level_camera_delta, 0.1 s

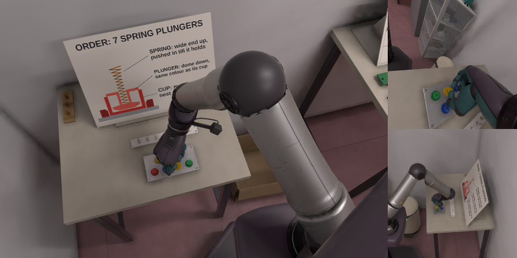R -73 871 337, 0 100 0, -49 0 -87, 1, tips 18 33 107, 19 55 108, 6 43 70, -9 40 63, -21 39 57. Base. Camera 898, -2 88 47, 100 2 0

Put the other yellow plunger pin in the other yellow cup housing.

R500507500500496501499t500501499i500498500m500500500r500500500l500500500 B500500500
